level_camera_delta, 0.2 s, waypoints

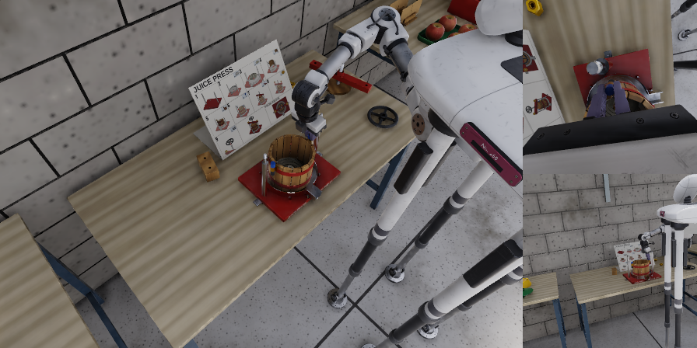R 170 916 829, 18 97 17, 68 0 -73, 15. Base. Camera 1806, 0 81 59, 100 0 0

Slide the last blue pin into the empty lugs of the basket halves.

R500500500500500500519 B500500500
